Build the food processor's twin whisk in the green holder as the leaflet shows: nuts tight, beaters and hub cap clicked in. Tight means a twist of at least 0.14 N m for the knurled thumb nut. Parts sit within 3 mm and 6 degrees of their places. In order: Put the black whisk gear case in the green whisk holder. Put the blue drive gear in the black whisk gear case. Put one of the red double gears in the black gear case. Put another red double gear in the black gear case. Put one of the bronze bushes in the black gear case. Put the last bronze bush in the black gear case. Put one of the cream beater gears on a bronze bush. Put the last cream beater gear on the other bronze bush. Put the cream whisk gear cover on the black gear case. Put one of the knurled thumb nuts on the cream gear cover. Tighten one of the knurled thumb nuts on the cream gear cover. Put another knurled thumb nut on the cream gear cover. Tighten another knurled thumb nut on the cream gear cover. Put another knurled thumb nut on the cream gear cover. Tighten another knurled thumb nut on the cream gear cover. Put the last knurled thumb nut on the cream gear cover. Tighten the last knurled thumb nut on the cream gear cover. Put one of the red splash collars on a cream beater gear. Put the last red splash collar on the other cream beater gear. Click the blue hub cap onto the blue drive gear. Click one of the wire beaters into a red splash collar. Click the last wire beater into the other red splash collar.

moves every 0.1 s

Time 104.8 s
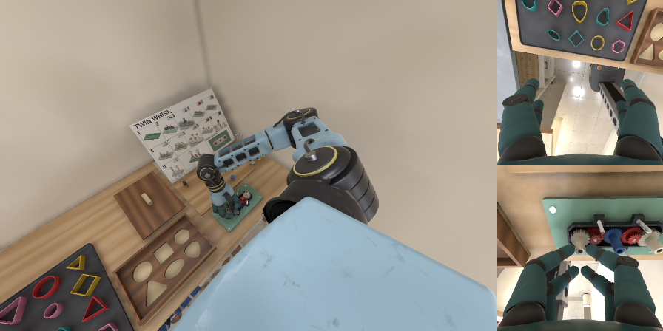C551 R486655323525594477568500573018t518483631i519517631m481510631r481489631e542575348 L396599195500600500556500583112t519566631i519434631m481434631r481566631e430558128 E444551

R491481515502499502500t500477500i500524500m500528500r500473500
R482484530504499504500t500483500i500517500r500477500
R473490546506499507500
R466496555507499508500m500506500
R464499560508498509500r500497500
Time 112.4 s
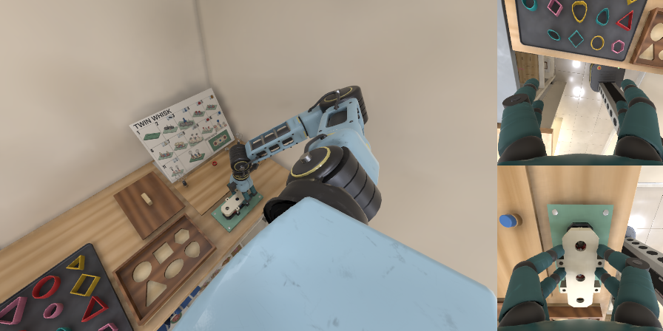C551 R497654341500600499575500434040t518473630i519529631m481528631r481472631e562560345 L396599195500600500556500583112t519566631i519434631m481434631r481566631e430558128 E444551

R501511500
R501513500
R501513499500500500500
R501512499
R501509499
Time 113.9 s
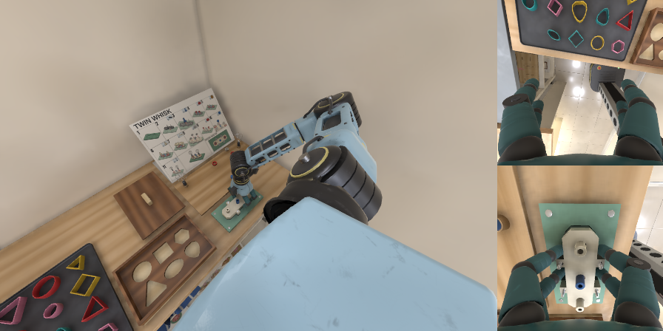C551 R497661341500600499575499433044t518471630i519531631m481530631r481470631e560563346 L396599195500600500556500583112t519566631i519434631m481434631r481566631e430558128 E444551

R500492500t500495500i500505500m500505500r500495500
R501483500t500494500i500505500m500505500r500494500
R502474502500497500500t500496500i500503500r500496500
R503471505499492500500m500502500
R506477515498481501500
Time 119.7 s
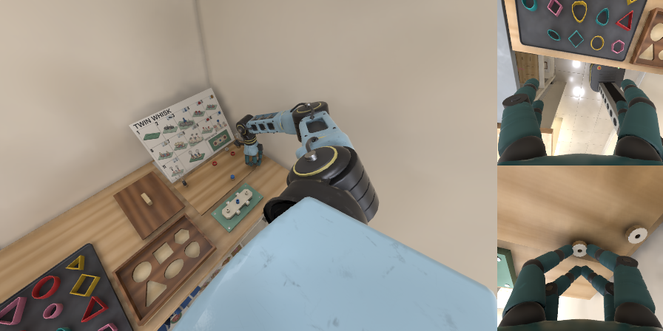C551 R512662392519598492540500592015t518484630i519515631m481507631r481496631e547571348 L396599195500600500556500583112t519566631i519434631m481434631r481566631e430558128 E444551

R500476497500495500500
R499472493500490500500
R495472483500479500500
R491475473500469500500
R487483462500460500500
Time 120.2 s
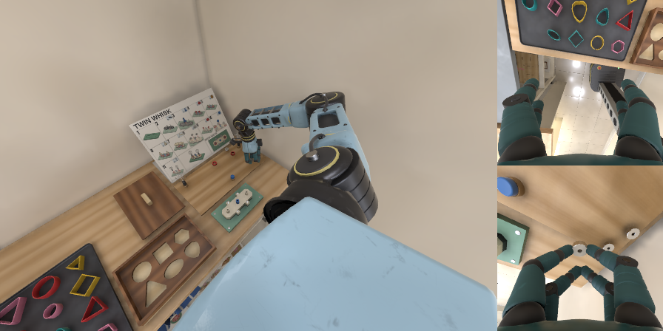C551 R510651386521598498514499599015t518484630i519515631m481507631r481496631e554564348 L396599195500600500556500583112t519566631i519434631m481434631r481566631e430558128 E444551

R484491455500456500500
R482497451500454500500
R480499451499454500500
R479500450499454499500
R479500450499454499500
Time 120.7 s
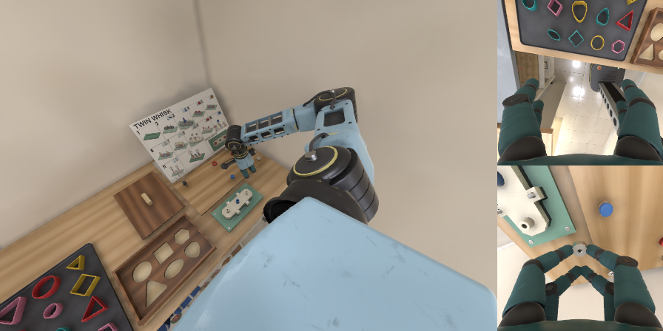C551 R501650366518598512447499585015t518484630i519515631m481507631r481496631e559561347 L396599195500600500556500583112t519566631i519434631m481434631r481566631e430558128 E444551

R479500451499455500500
R480500454499458500500
R485503463499468500500
R490506475500478500500
R495505487500488500500
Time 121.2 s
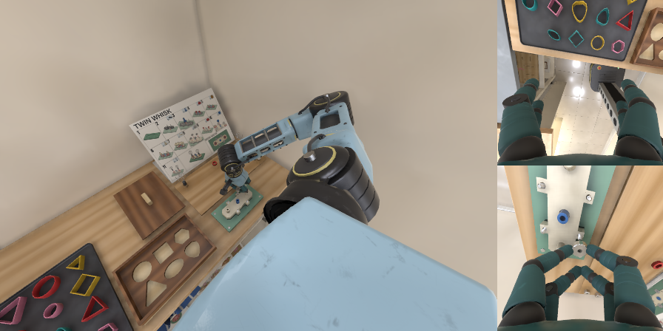C551 R494651350510598520412499548015t518484630i519515631m481507631r481496631e557563347 L396599195500600500556500583112t519566631i519434631m481434631r481566631e430558129 E444551

R498502495499495501500
hold
hold
R501500499500500500500
hold
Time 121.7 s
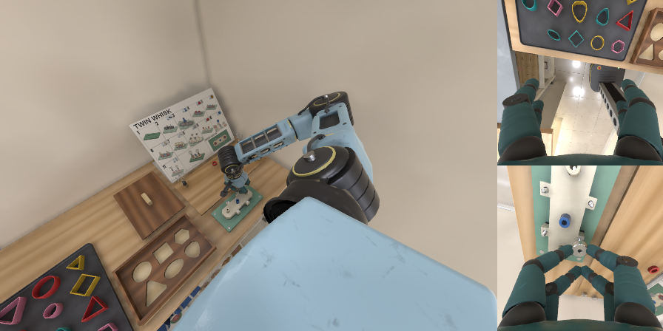C551 R494652349509598519411499546015t518484630i519515631m481507631r481496631e557564347 L396599195500600500556500583112t519566631i519434631m481434631r481566631e430558128 E444551

hold
R501501500
R501502501499501500500
R501503501
R501503500
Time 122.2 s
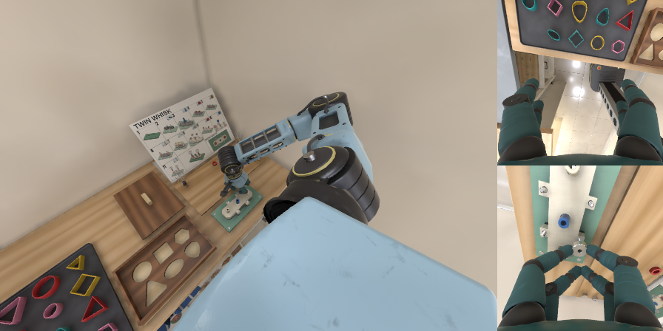C551 R494653349509598518411500546015t518484630i519515631m481507631r481496631e557564347 L396599195500600500556500583112t519566631i519434631m481434631r481566631e430558128 E444551

R501504500
R501504499
R501505499i500486494
R501506499
R501506500
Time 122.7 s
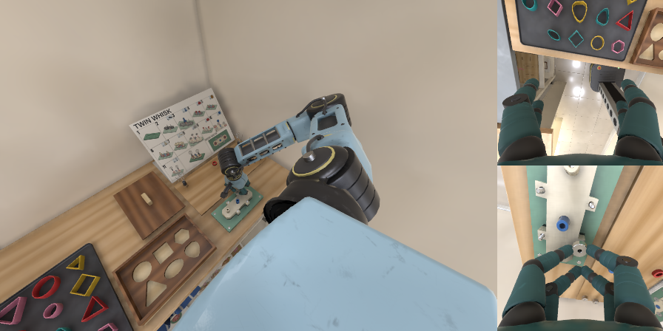C551 R494655349509598518411500546015t518484630i519515631m481507631r481496631e556565347 L396599195500600500556500583112t519566631i519434631m481434631r481566631e430558128 E444551

R501505500
hold
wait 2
Rt500504499i500493498m500493497r500507497
R500500499500499500500t501500500i500499500m500499500r500499500
Rt500498500i500502500m500502500r500498500
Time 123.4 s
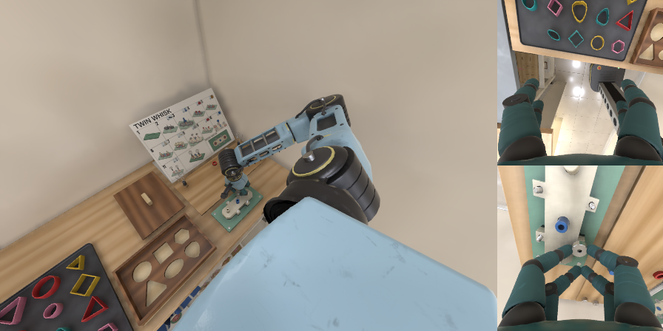C551 R494656349509598518411500546017t519483630i519516631m481508631r481494631e556566347 L396599195500600500556500583112t519566631i519434631m481434631r481566631e430558128 E444551

R501500499500500500500t500496500i500504500m500504500r500496500
R501497500t500493500i500507500m500513500r500488500
R501493500t500493500i500507500r500485500
R501489500t500499500i500503500m500510500
R501488499
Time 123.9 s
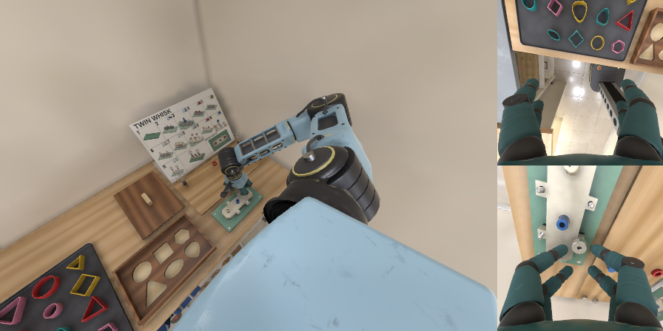C551 R494654349509598518411500546030t519476630i519523631m481521631r481480631e556565347 L396599195500600500556500583112t519566631i519434631m481434631r481566631e430558128 E444551

R501491499i500499500
Rt500501501
hold
hold
hold
R501499500500499500500t500506500i500495500m500495500r500505500
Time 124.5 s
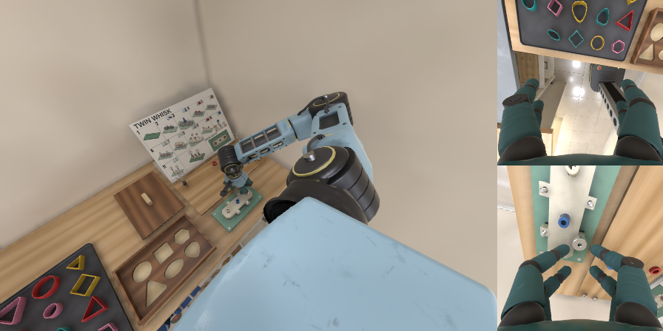C551 R494652349509598518411500546028t519478631i519522631m481522631r481478631e557564347 L396599195500600500556500583112t519566631i519434631m481434631r481566631e430558128 E444551

R501499500500498500500
R501499500500497499500t500506500i500495500m500495500r500505500
R501500499500497499500t500506500i500495500m500495500r500505500
R500500499501497500500t500506500i500495500m500495500r500505500
R500500500501497500500i500495500m500495500r500505500
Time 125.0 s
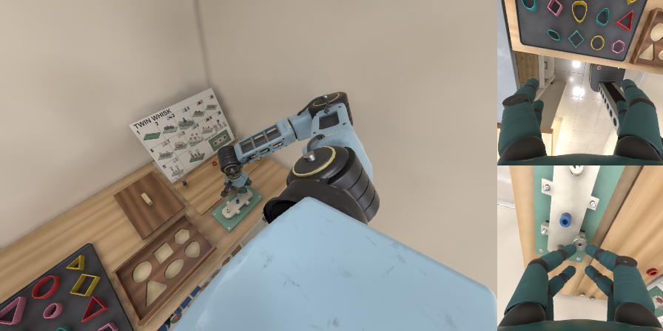C551 R494652349509598519409500542010t519488631i519514631m481514631r481486631e557564347 L396599195500600500556500583112t519566631i519434631m481434631r481566631e430558128 E444551

R500500500501497500500i500495500m500495500r500505500
R501499500500497500500t500504498i500496498m500495498r500505498
R501499499500497500500t500501500i500498500m500498500r500502500
R501499499500496500500
hold
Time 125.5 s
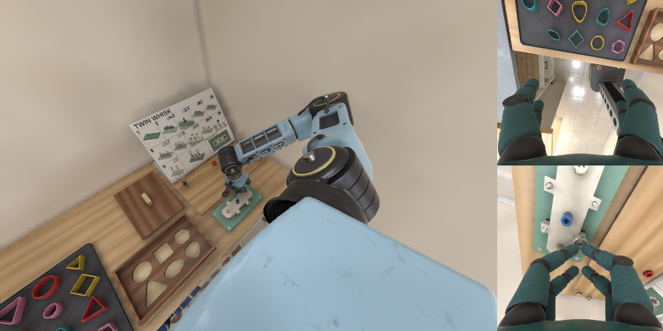C551 R494652349508598520407500538003t519491631i519510631m481510631r481490631e557564347 L396599195500600500556500583112t519566631i519434631m481434631r481566631e430558128 E444551

R500500500501497500500t500499500
R500500500501497500500
R500500500501496500500
R501500499500496500500
R501500499500497500500
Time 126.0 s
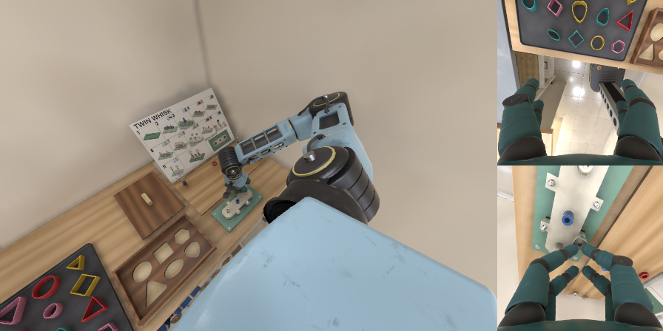C551 R493652349507598521406500533004t519490631i519510631m481510631r481490631e557564347 L396599195500600500556500583112t519566631i519434631m481434631r481566631e430558128 E444551

R501500499500497500500
R500500500500497500500
R500501500501497500500
R500503500501497500500
R501506499
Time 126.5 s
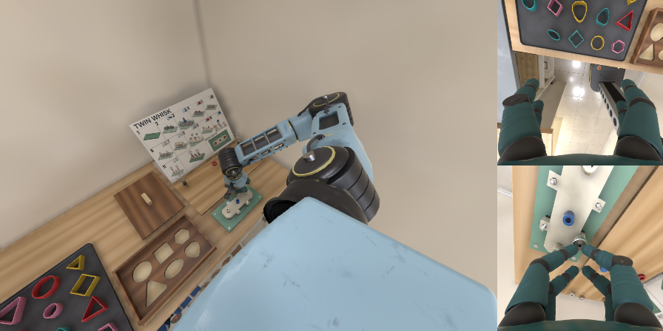C551 R493653350506597522404500529004t519490631i519510631m481510631r481490631e557564347 L396599195500600500556500583112t519566631i519434631m481434631r481566631e430558128 E444551

R502507499500502500500
R503506498500517500500
R505506497500535500500
R506506496500553500500
R507506494500565500500
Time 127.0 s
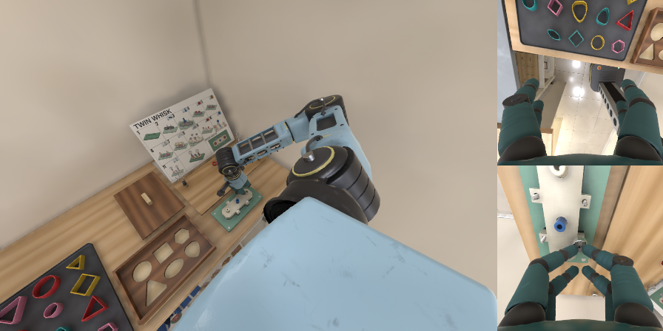C550 R494653349515597517425500566004t518490631i519510631m481510631r481490631e555566348 L396599196500600500556500583112t519566631i519434631m481434631r481566631e430558129 E444551

R506506493500571500500e489506502
R505505491500573500500t501500501e492505501
R503505491500574499500i500499501e494503501
R501505491500574499500
R499506491500574499500
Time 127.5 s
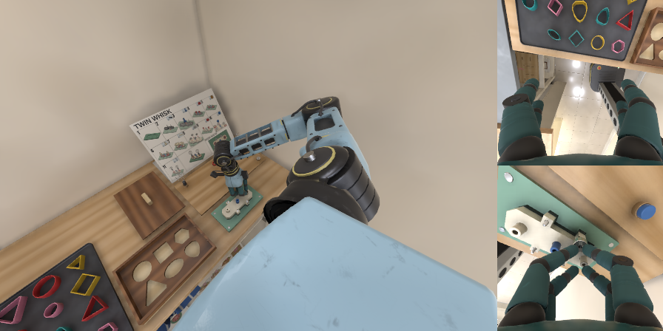C550 R495653345521598495524500597004t518491631i519511631m481510631r481490631e553567348 L396599196500600500556500583112t519566631i519434631m481434631r481566631e430558129 E444551

R497506492500574499500t502499501
R496506493500574499500
R494506495500574500500
R493506497499574500500i500498501
R493506498499574500500
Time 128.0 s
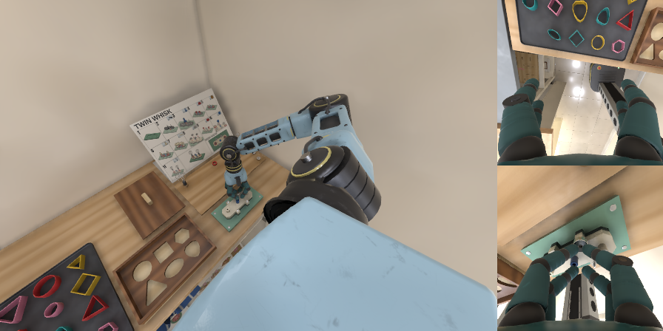C550 R492653342504598479598500522004t519490631i519511631m481510631r481490631e557565348 L396599196500600500556500583112t519566631i519434631m481434631r481566631e430558129 E444551

R493506500499574500500
R493506502499574500500i500498500
R493506504498574501500
R494506506498574501500
R496506508499574501500
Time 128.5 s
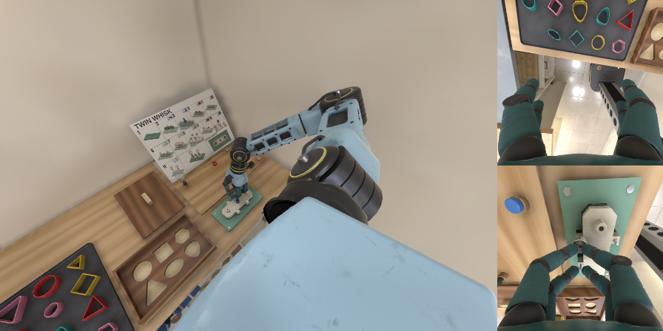C550 R488653343483598487564501423004t519490631i519510631m481510631r481490631e562560346 L396599196500600500556500583112t519566631i519434631m481434631r481566631e430558129 E444551

R497507509499574501500
R500507509499574501500
R501506509499573501500t500499500
R503506509499569501500i500499500
R504506508499561502500t500501500
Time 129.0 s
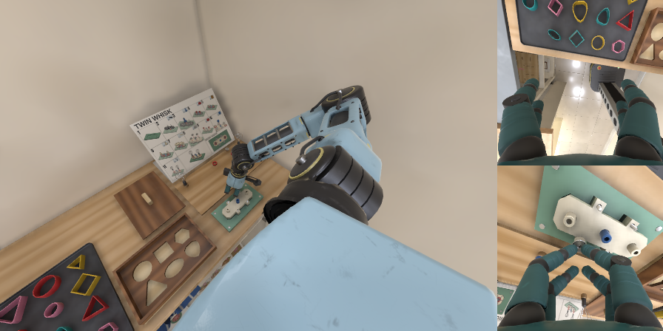C550 R488654347480598509463501407004t518489631i519509631m481510631r481490631e564559345 L396599196500600500556500583112t519566631i519434631m481434631r481566631e430558129 E444551

R504506506500542502500
R503506503500522501500
Rt501501500i500500501
hold
Ri500501500
